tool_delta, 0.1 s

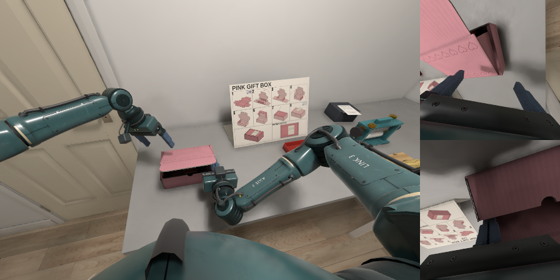R 15 467 372, -17 22 96, -98 -5 -17, 2. L -196 408 416, 32 94 11, -91 27 32, 110. Base. Head -11 43. Camera 555, 0 68 73, 100 0 0

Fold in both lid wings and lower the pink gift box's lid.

R502499502501502500498 L465467526513503502500 B500500500
